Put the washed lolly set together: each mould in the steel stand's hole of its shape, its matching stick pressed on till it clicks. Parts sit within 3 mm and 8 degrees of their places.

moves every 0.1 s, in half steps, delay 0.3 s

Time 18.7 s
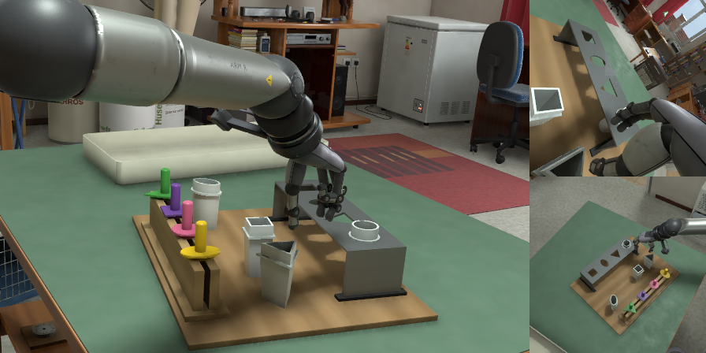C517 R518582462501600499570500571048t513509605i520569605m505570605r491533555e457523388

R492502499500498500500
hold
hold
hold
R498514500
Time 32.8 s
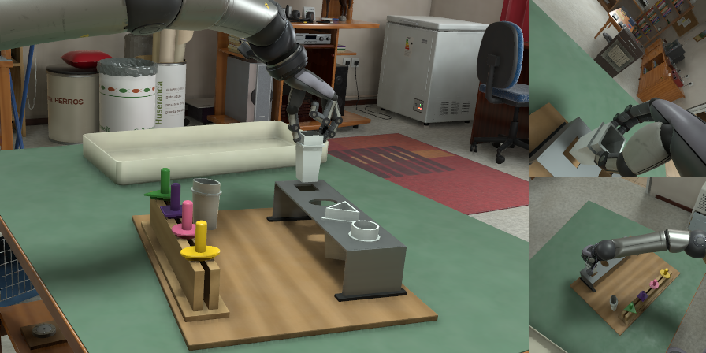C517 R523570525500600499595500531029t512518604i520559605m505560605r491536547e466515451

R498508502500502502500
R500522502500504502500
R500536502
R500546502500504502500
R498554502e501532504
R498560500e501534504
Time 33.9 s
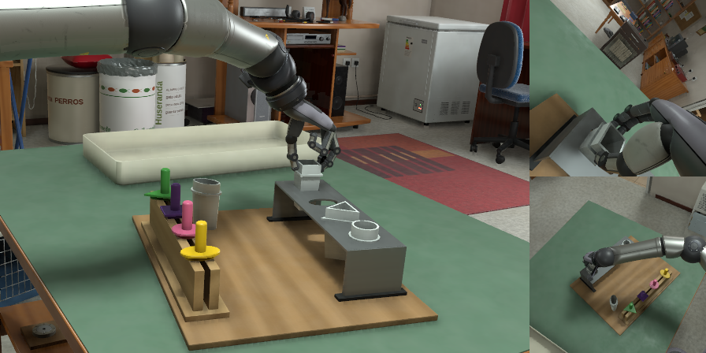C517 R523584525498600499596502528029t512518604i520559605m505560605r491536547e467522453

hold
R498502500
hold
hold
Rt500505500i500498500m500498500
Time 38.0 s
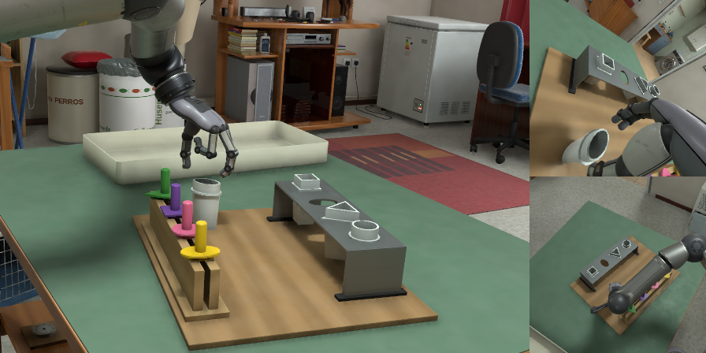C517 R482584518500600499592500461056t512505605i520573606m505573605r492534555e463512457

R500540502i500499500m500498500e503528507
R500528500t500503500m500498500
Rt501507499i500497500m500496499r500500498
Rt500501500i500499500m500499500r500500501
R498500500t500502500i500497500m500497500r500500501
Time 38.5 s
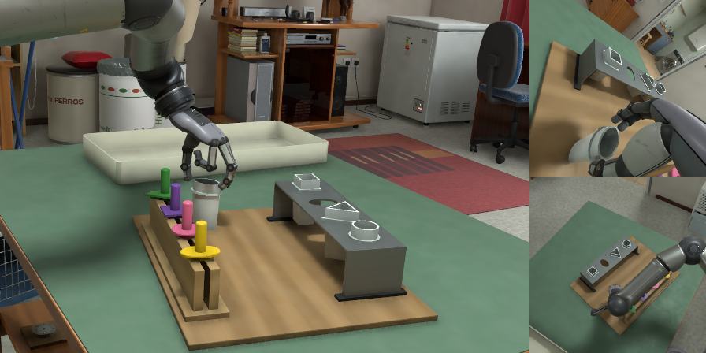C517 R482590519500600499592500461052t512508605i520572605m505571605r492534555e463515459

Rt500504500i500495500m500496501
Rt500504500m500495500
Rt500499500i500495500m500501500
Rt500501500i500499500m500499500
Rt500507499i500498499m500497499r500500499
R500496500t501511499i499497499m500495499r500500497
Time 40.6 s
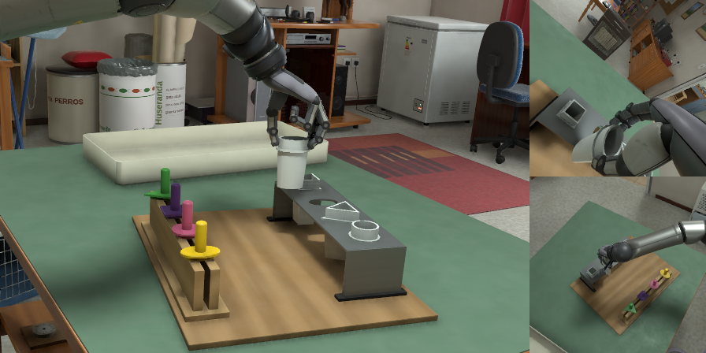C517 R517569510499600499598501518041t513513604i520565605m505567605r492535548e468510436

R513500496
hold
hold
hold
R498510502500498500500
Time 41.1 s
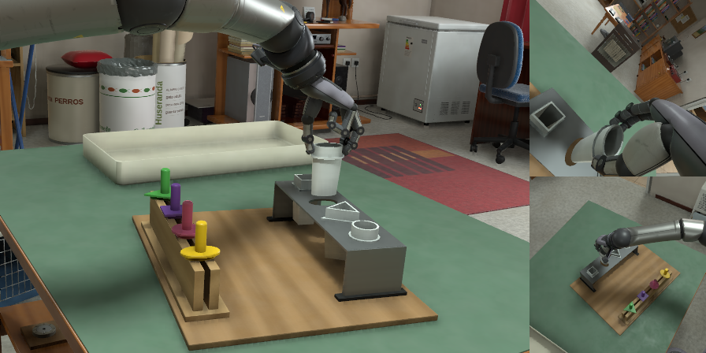C517 R528570508500600499595500530041t513513604i520565605m505567605r492536547e469513435

R498522502498498500500
R496536501
R496546501
R496554501
R498558502e505536505
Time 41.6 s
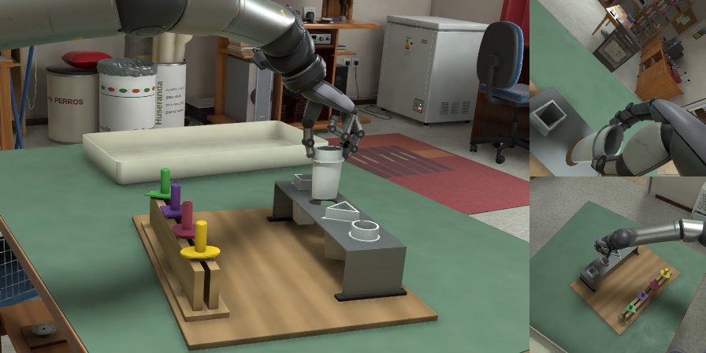C517 R528572508500600499595500531041t513513604i520565605m505567605r492536547e469514435

R498558502e505536507
R498552502
R498542502
R498532502
R498518502
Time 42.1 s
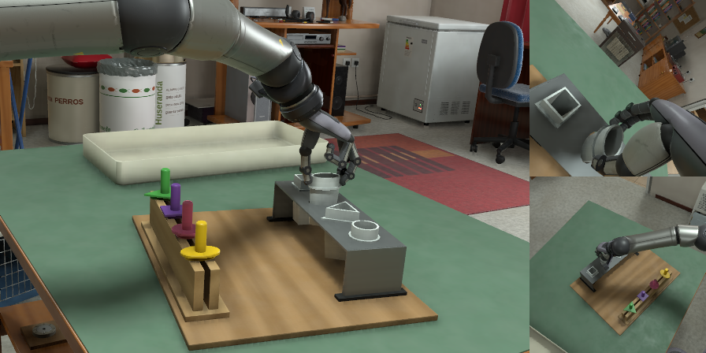C517 R528584508500600499595501531041t513513604i520565605m505567605r492536547e470519437

hold
hold
hold
Rt500504500i499498500m500497500
Rt500499500i500499500m500499500
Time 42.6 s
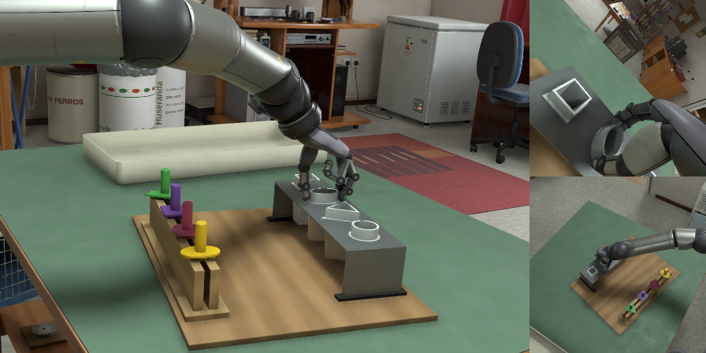C517 R528589508500600499595500531041t513513604i520565605m505567605r492536547e470522438

Rt500499500i500502500m500502500
Rt500498500i500503500m500503500
Rt500497500i500504500m500504500
Rt500494500i500506500m500506500r500499502
Rm500504500r500499504
Rr500498505
Rr500499505
Rr500500504
R494492499r500500503
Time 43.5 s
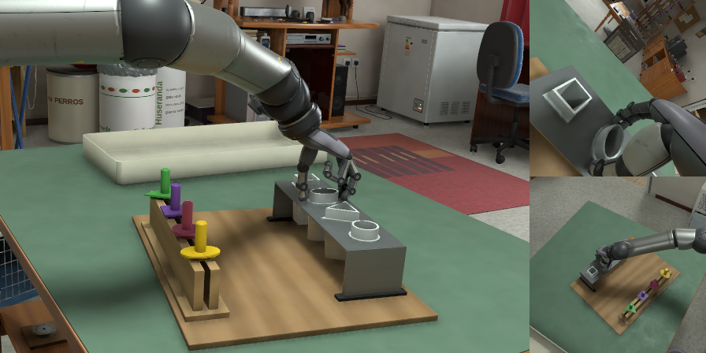C517 R528589508500600499595500531054t513507605i520572605m505573605r492535549e470522438

R490480498r500500502
R479458494500498500500
R463436489500494500500
R438428481500488500500t500508500i500492500m500492500
R410436470500484500500t500512500i500488500m500488500e490448419
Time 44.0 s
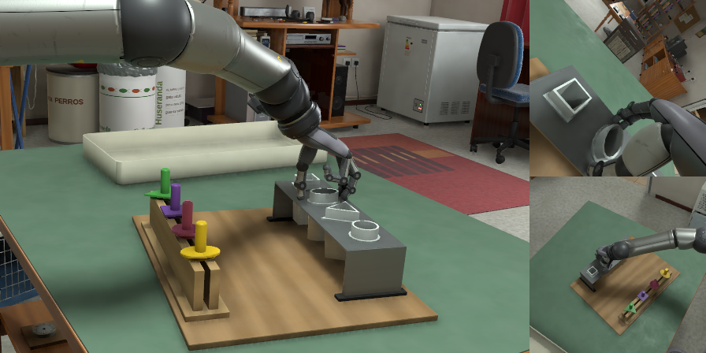C517 R528588508500600499595500531056t513505605i520573605m505573605r492534555e470522437

R387454462500480500500t500511500i500488500m500488500e488458410
R372474457500478500500t500510500i499495500m500495500e484468408
R364488455500478502500t500503500i499495500m500495500e481476411
R362496455500478502500t500503500i500497500
R366498456500480502500t500502499m500497499
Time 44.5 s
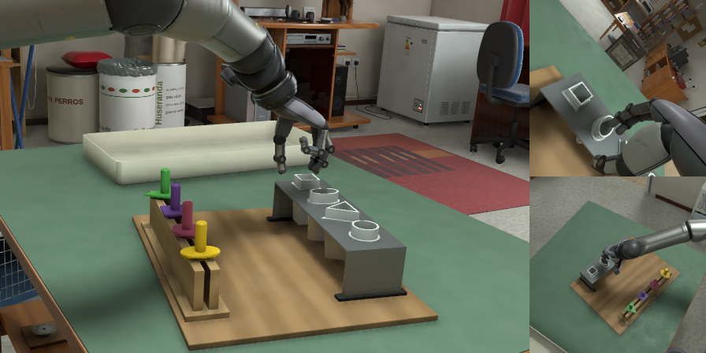C517 R516577503501600499592500538035t513515605i520562605m505563605r492534555e469512426

R373500459500480502500t500508498i500496499m500496499r500500498
R387502464500482502500t500501500i500499500m500499500r500500501
R404504469500484502500r500500501e485502457
R423504476500488502500
R440504481500492502500i500501500m500501500
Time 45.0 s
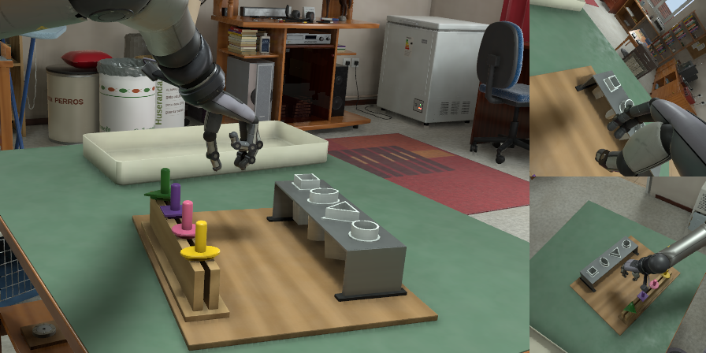C517 R489575494501600499586500551023t513522604i520557605m505557605r492534555e465508410

R459504489
R477502494500498500500
hold
hold
hold
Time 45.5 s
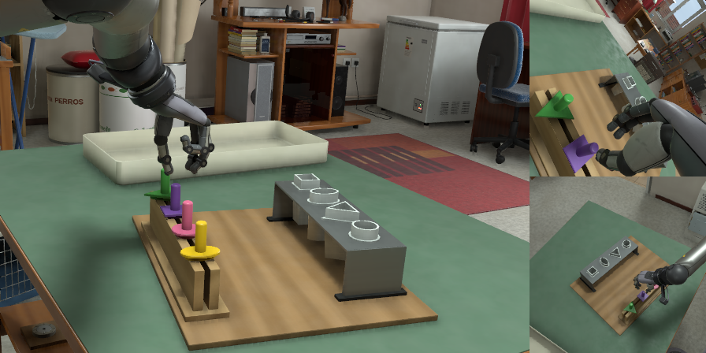C517 R474576489500600500581500558024t513521604i520557605m505557605r492534556e463508403

hold
hold
hold
R499500504
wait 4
R500514502
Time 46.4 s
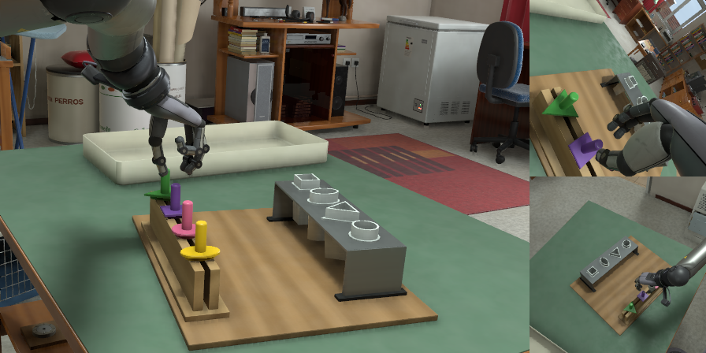C517 R473576489500600500581500558024t513521605i520558605m505558605r492534556e462508403

R500528502
R500548502
R500558502t500503500i500497500m500497500
R498556502t500505499i500498499m500498499r500500499
R498546502t500502500i500497500m500498500r500500499
R498528502t500503499m500499500
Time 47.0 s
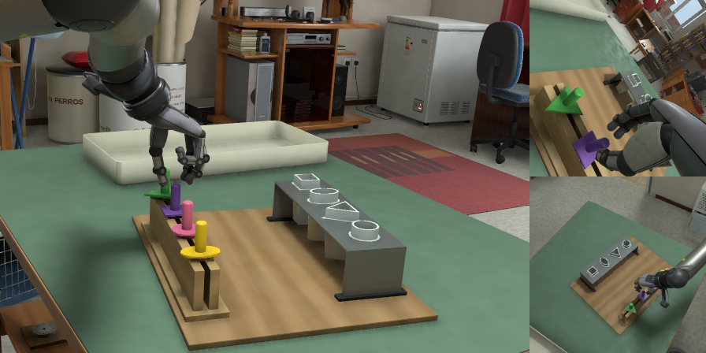C517 R473581489500600500581500558024t513521605i520558605m505558605r492534556e463510404

Rt500499501r500500501
Rt500503500m500499500r501500500
Rt500501500i500497500m500498500r500500501
Rt500505500i500495500m500496500
Ri500495500m500496500
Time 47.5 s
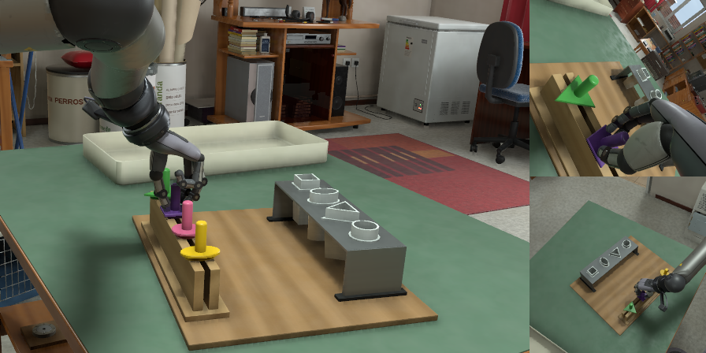C517 R473589489500600500581500558018t513525604i520554605m505555605r492534555e465514406

Rt500504500i500495500m500496500
Rt500499500i500495500m500496500
Rt500499500m500501500
Rt500506498i499498499m500499499r500500499
Rt500508498i499500499r500500497
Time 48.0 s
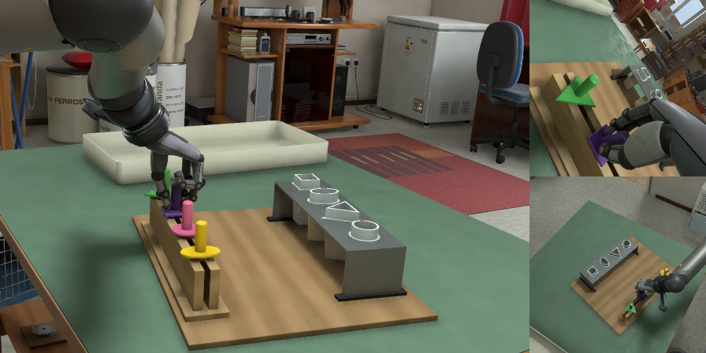C517 R473589489500600500581500558009t513528605i520549606m505551605r492534556e465515406

R498496502
R498480502t501505499i500498499
R500458502m500497499r500500498
R502426502e485466483
R505402507e479452480
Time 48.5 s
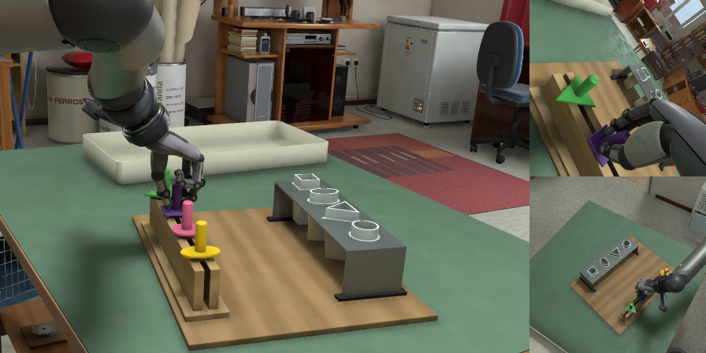C517 R473588489500600500581500558008t513530604i520549605m505551605r492534553e465515406

R525392521e482452497
R548400539
R577430560
R596460576500502500500
R609482584e526502584
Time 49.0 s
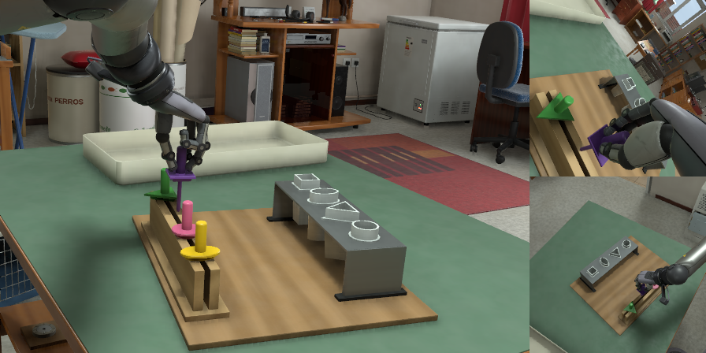C517 R475573490500600500581500558008t513529604i520548605m505551605r492534552e462508404

R614494587e527514590
R615498585r500501499e524522594
R613500585t500506498i499497499m500497499e519528597
R608500580500502498500r500501498e515534598
R598502574
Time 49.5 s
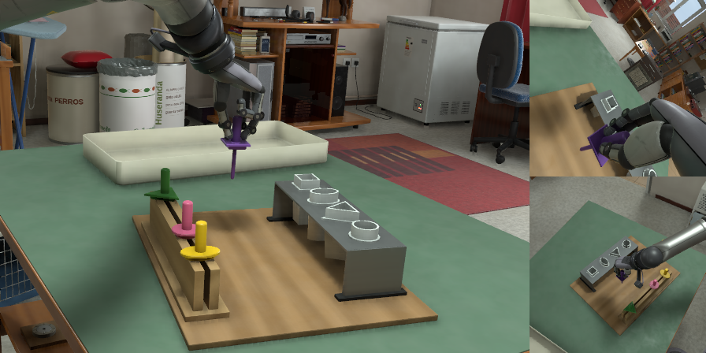C517 R495566505500600499582501558008t513529604i520548605m505551605r492534552e465504416

R584504564t500505499
R572504553
R553504542
R539506531
R523504518
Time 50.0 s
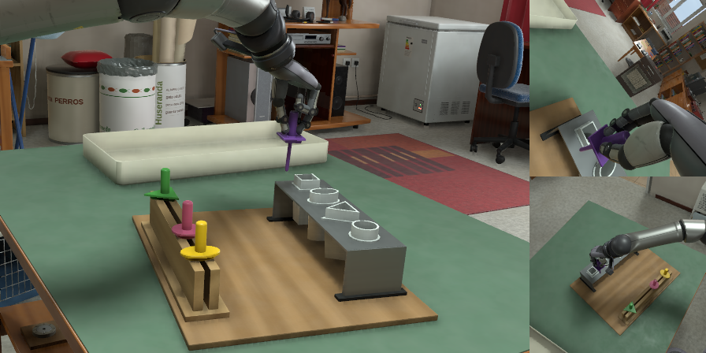C517 R516566520499600499582501557008t513529604i520548605m505551605r492535549e468511436

hold
hold
hold
hold
hold
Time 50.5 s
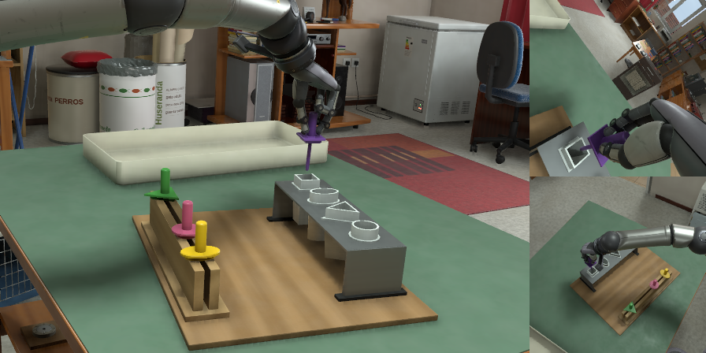C517 R523567525500600499582500557008t513529605i520548605m505551605r492535549e467515446

hold
hold
R496496499
hold
hold
R498498500
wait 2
R496520499498502498500
R494540499496500497500
R494560501496500497500
R496566501496500497500e503530507
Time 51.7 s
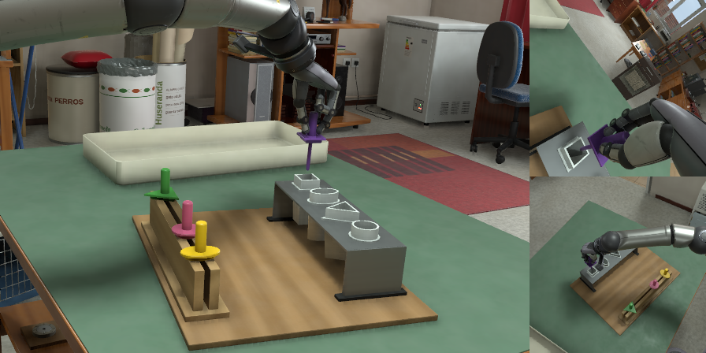C517 R523567525500600500582500557008t513529605i520548605m505551605r492535549e468515446

R496560501e503532505
R498548502
R498528502
R498514500
hold
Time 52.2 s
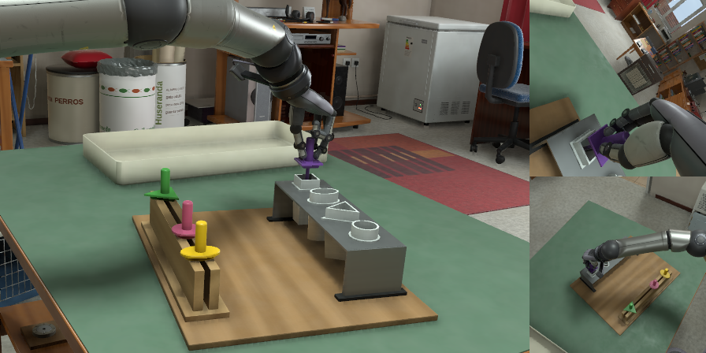C517 R522578525502600497583500556008t513529605i520548605m505551605r492535549e468519447

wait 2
R498500502
R498502502
R498506502
R498510502
R498516502
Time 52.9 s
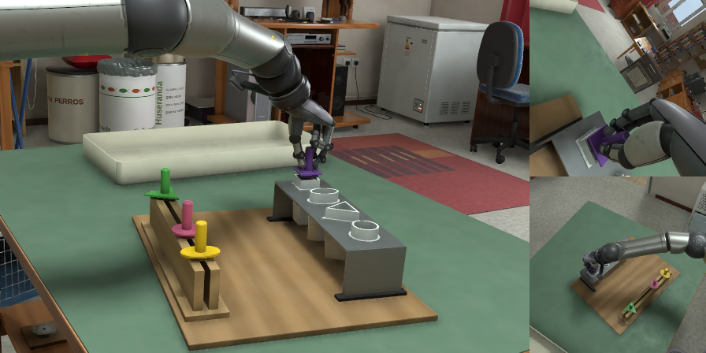C517 R523581525502600497583500556008t513529605i520548605m505551605r492535549e468521447

R496520501
R496520499
R496518499
R498516500
hold
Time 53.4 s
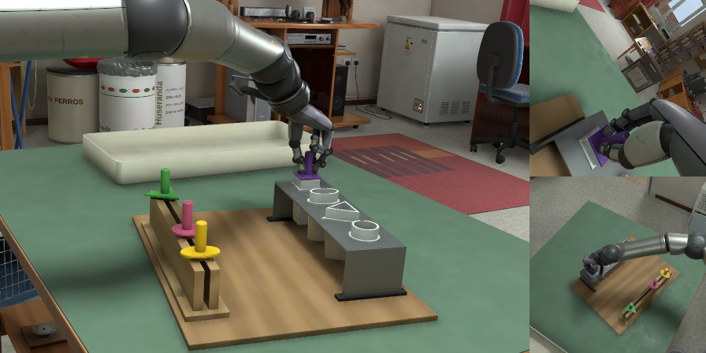C517 R523584525502600497583500556007t513529605i520548605m505550605r492535549e468522448

R498506500t501505498i500499500m500496498
R498498500
R498490500
R498484500
R498482500
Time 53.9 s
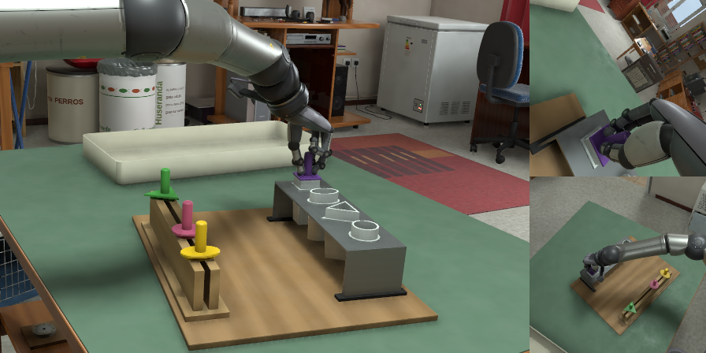C517 R522584525503600498583499556007t513530604i520548605m505551605r492535549e468522448

hold
hold
hold
hold
R498504502
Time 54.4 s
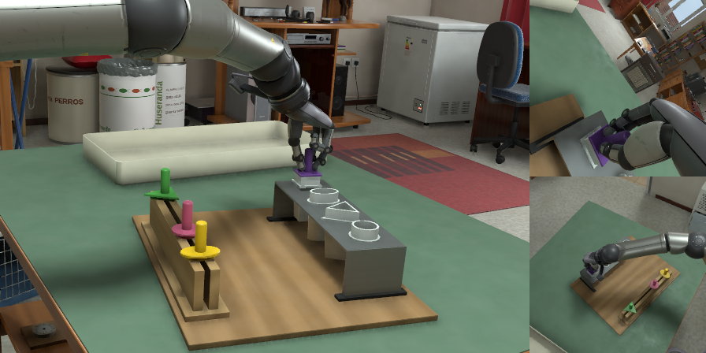C517 R522582525502600497583500556007t513530604i520548605m505551605r492535549e468521447

R498510502t500504499m500497499
R498512502t500501500i500499500m500499500
Rt500499500i500501500m500501500
R498490500t500498500i500502500m500502500
R496472499t500497500i500504500m500503500
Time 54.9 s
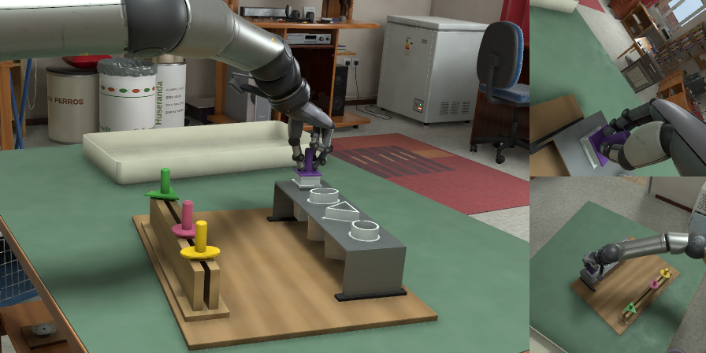C517 R522583525502600497583500556007t513529604i520548605m505551605r492535549e468521448

R496442499t500496500i500505500m500504500
R490422498t500495500i500508500m500504500r500499503e499464486
R459422489t500495500m500503500r500499504e499450461
R425438476m500502500r500499504e501448439
R393462465502498500500r500500503
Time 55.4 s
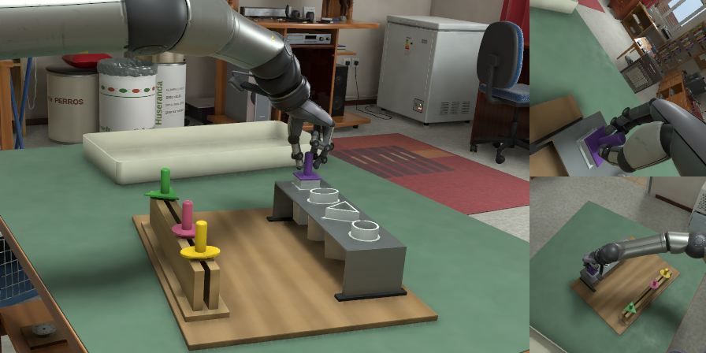C517 R522580525502600497583500556015t513526604i520552605m506554605r492535549e468520447

R376480458r500500502
R368492456502498502500
R366498456e490462439
R366500456e489468445
R369502458501500504500e492480454
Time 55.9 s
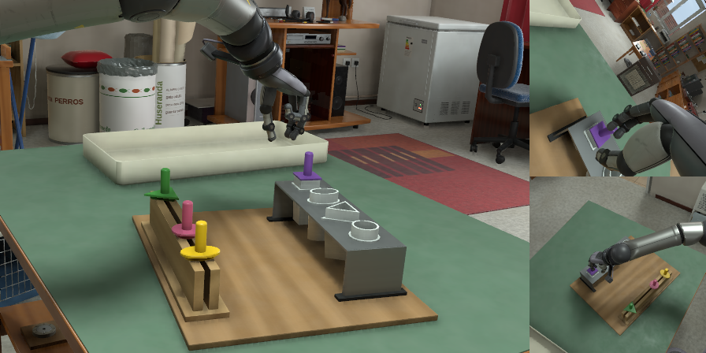C517 R509569520503600498582499557024t513521604i520558605m506557605r492534555e468509436

R377508460
R389516464
R408524471500498502500
R425530476
R446532484
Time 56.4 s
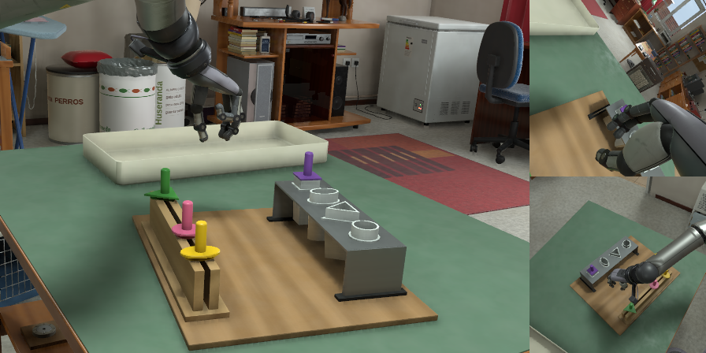C517 R483569512501600500582499557024t513521604i520558605m506557605r492534555e466503426

R463530489
R479520494
hold
hold
hold
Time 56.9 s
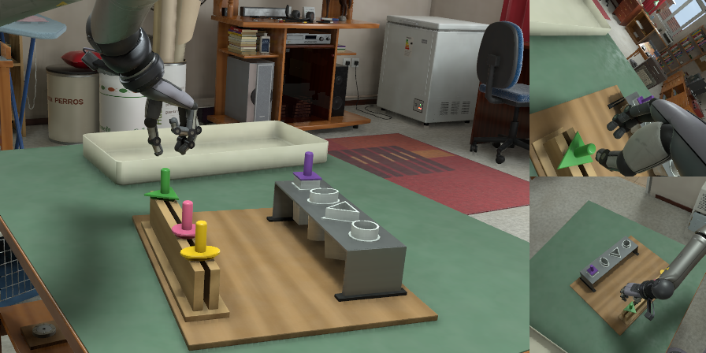C517 R468575507501600500582500558024t513521604i520558605m506557605r492534555e466503424

R498500502
hold
hold
hold
R500500502
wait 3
R500514502
R500528502
R500548502e512532510
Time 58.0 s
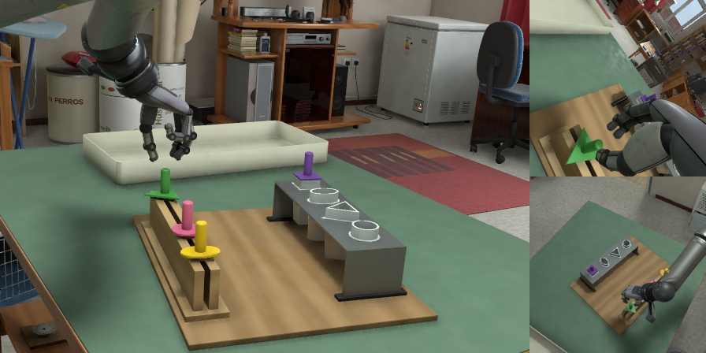C517 R467576506500600499581500558024t513521604i520558605m506557605r492534555e466503425

R500556502t500503500i500497500m500497500
R498556502t500504499i499497499m500498499
R498546502t500502500i500497500m500498500
Rt500503500i500498500
R498514500t500500501i500500501
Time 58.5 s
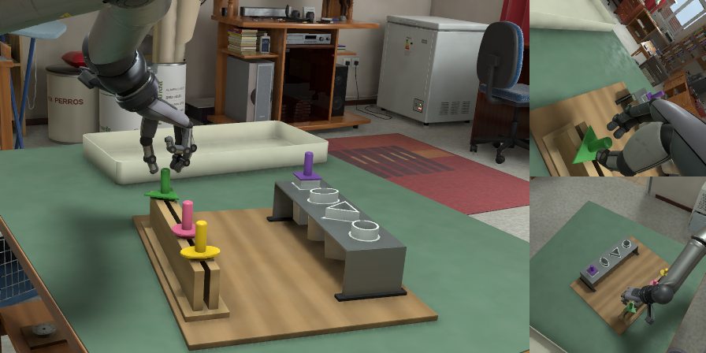C517 R467583506500600499582500558023t513522604i520557606m506557605r492534555e467507426

Rt500503500i499498500m500499500
Ri500495500m500496500
Rt500505500i500494500
Ri500494500m500496500
Rt500504500i500494499m500495500
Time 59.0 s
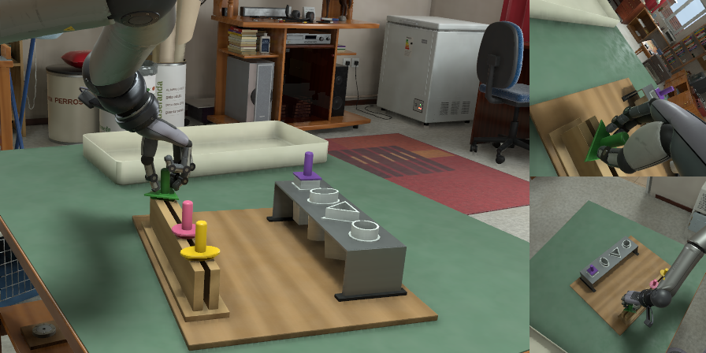C517 R467589506500600499581500558017t513525605i520554606m506555605r492534555e469511428

Rt500499500i500496500
Rt500504499i500498499m500499499
R498496502t500508498i499497499r500500498
R498482502i499498499
R498460502t501508498i499497499m499497499r500500498
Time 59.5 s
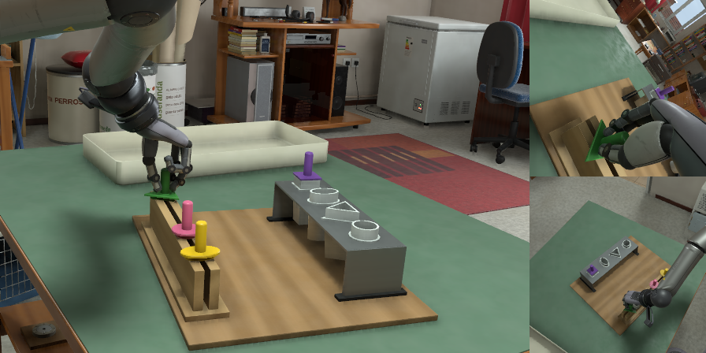C517 R467589506500600499581500558009t513527605i520547606m506549606r492534555e469511428

R500430500i499496499r500500498
R504404499t501506498r500500498
R525394494r500500498e479452458
R553398489
R587428481
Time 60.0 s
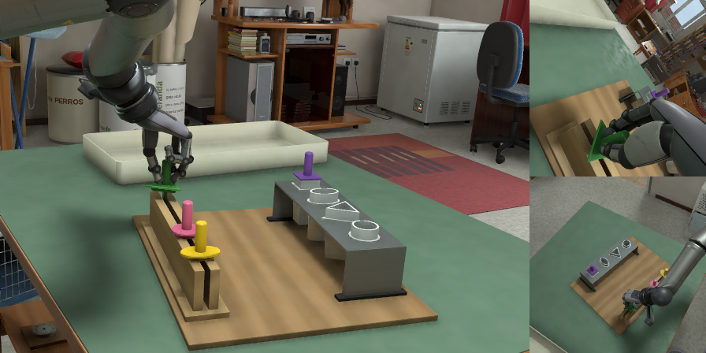C517 R467584506500600499582500558007t513529605i520548606m505550605r492534553e468508427

R610458473r500501499
R625482470
R632492469500502500500e502524468
R634498469
R634498469
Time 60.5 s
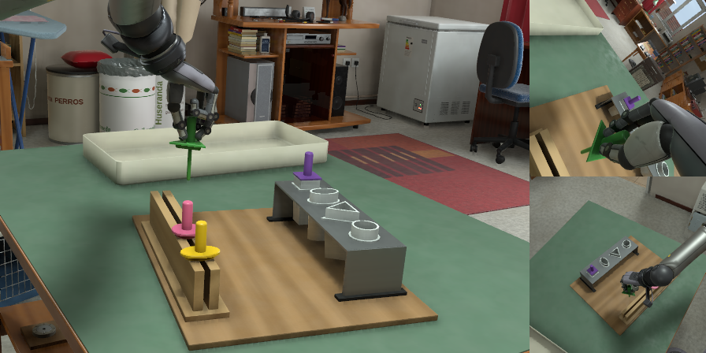C517 R479567504500600499581500558007t513529604i520547606m505550605r492534550e464501418

R634500469
R632498469
R621500469e512530510
R610500473e513530517
R594502476e515534519
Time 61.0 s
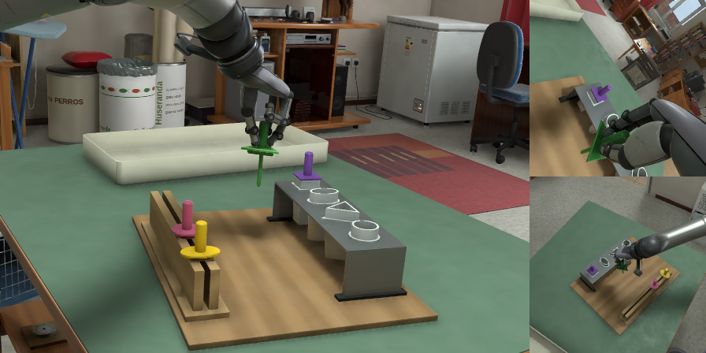C517 R506566497500600499582501557007t513529604i520547606m505550605r492535550e465505414

R578502481e512526522
R561504487
R544502492
R525502494
hold
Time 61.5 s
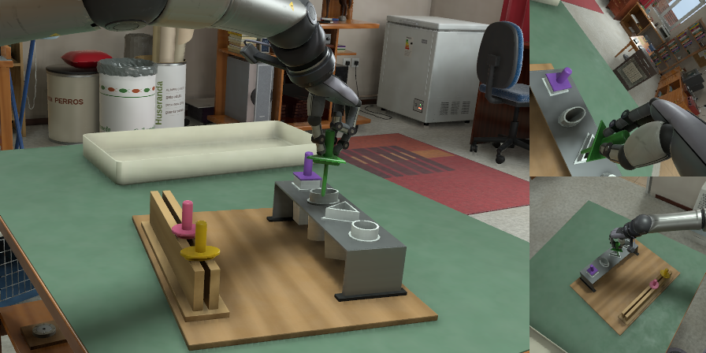C517 R528567492499600499582501557007t513529604i520547606m505550605r492535550e467511417

hold
hold
hold
hold
hold
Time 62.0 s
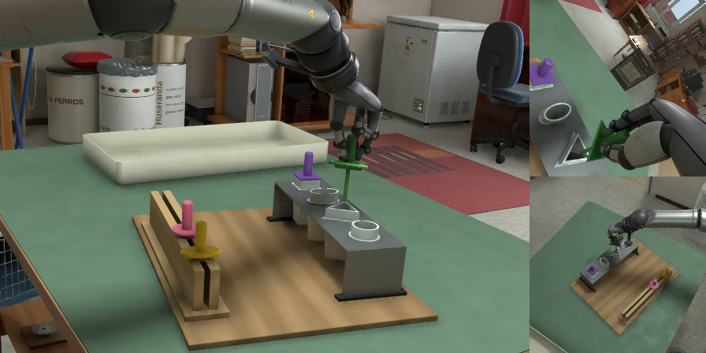C517 R534567490500600499582500557007t513529604i520547606m505550605r492535550e468513419

R498496502
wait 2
R496518501504500499500
R494538501509500497500
R494560499509500497500
R496564501509500497500
R498558502
R498548502
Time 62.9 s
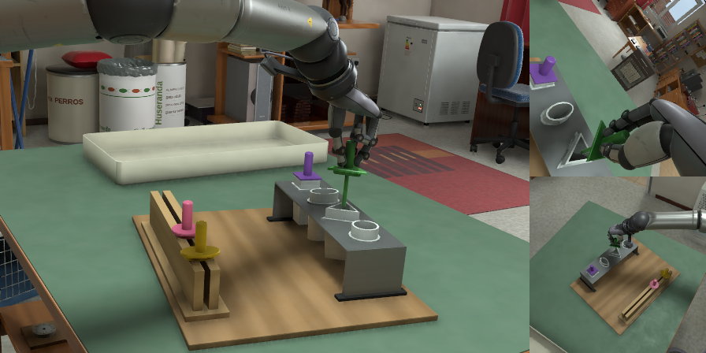C517 R534571491501600502582498557007t513529604i520547606m505550605r492535550e468514419

R498528502
hold
Ri499495498
hold
hold
